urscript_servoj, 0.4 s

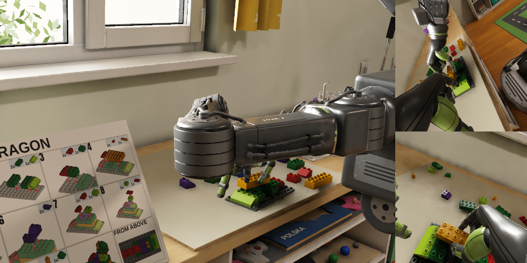R joints 71 20 -89 125 31 -88 109, 386 56 62, 1 33 -94, 100 -1 1, 16, tips 17 25 124, 15 66 125, 6 45 63, -10 43 56, -22 42 51. L joints 84 77 -90 129 105 -54 -34, 330 201 93, 1 0 -100, -18 98 0, 72, tips 15 12 123, 15 -105 124, 7 -44 74, -10 -40 66, -22 -39 60. Torso joints 298. Base. Camera -398 1085 558, 67 -69 -28, -70 -71 6
servoj([1.2464, 0.3568, -1.5544, 2.1839, 0.5474, -1.5341, 1.9055]) # right
rq_move(214) # right
set_thumb([0.017, 0.025, 0.124]) # right
set_index([0.015, 0.066, 0.125]) # right
set_middle([0.006, 0.045, 0.063]) # right
set_ring([-0.010, 0.043, 0.056]) # right
set_little([-0.022, 0.042, 0.051]) # right
servoj([1.4744, 1.3494, -1.5681, 2.2596, 1.8345, -0.9488, -0.5975]) # left
rq_move(65) # left
set_thumb([0.015, 0.012, 0.123]) # left
set_index([0.015, -0.105, 0.124]) # left
set_middle([0.007, -0.044, 0.074]) # left
set_ring([-0.010, -0.040, 0.066]) # left
set_little([-0.022, -0.039, 0.060]) # left
set_torso([0.298])
set_base([0.000, 0.000, 0.0000])

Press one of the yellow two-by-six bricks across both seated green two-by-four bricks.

servoj([1.2326, 0.3573, -1.5666, 2.1741, 0.5270, -1.5229, 1.9054]) # right
rq_move(253) # right
set_thumb([0.019, 0.043, 0.119]) # right
set_index([0.018, 0.049, 0.120]) # right
servoj([1.4741, 1.3490, -1.5684, 2.2587, 1.8348, -0.9485, -0.5984]) # left
set_thumb([0.015, 0.013, 0.123]) # left
set_middle([0.006, -0.044, 0.073]) # left
set_ring([-0.010, -0.040, 0.065]) # left
set_little([-0.021, -0.039, 0.060]) # left
set_base([0.000, 0.000, -0.0001])
